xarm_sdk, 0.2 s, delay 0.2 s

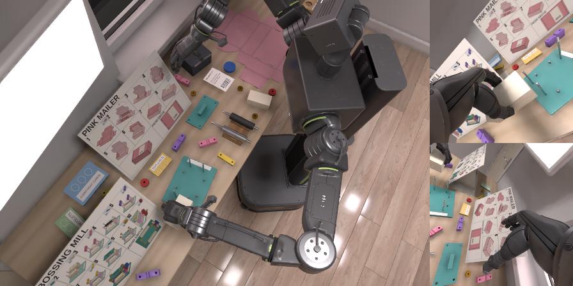R 462 -121 328, 0 0 -100, 91 41 0, 81, tips 13 -10 103, 18 89 104, 3 90 105, -11 90 102, -24 88 86. L 522 343 168, 0 0 -100, -85 52 0, 46, tips 13 -10 105, 19 -69 105, 5 -70 105, -9 -34 48, -18 -34 43. Base. Camera 436 522 1178, -5 -38 -92, -100 7 2
right.set_servo_cartesian([462.2, -121.0, 327.6, -179.8, 0.1, 114.1])
right.set_gripper_position(850)
right.move_thumb(12.6, -10.4, 103.3)
right.move_index(17.7, 89.0, 104.3)
right.move_middle(3.3, 89.6, 105.3)
right.move_ring(-10.5, 89.9, 102.2)
right.move_little(-23.7, 87.8, 85.8)
left.set_servo_cartesian([521.7, 342.9, 167.8, 179.9, 0.1, -121.5])
left.set_gripper_position(490)
left.move_thumb(12.7, -10.4, 104.7)
left.move_index(19.4, -69.4, 105.1)
left.move_middle(4.8, -69.6, 105.2)
left.move_ring(-8.6, -34.4, 47.7)
left.move_little(-18.0, -34.1, 43.3)
base.move(0.0, 0.0, 0.0)

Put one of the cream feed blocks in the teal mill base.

right.set_servo_cartesian([462.3, -121.4, 327.6, -179.9, 0.0, 114.1])
left.set_servo_cartesian([524.3, 218.6, 196.7, 179.7, -0.2, -118.3])
left.set_gripper_position(336)
left.move_thumb(14.9, -35.1, 99.6)
left.move_index(18.7, -56.8, 103.5)
left.move_middle(4.5, -57.0, 102.4)
left.move_ring(-8.6, -35.2, 46.9)
left.move_little(-17.9, -34.8, 43.3)
base.move(-0.1, 0.1, 0.0)
